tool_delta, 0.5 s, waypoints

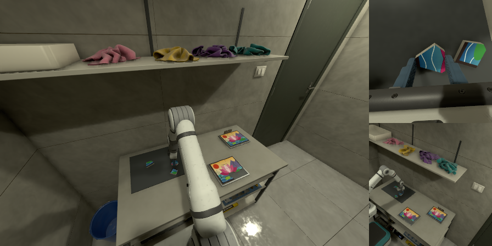R -78 784 630, 0 100 0, -1 0 -100, 50. Base. Camera 824, 0 56 83, 100 0 0

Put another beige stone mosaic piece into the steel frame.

R590519480500500562495 B500500500
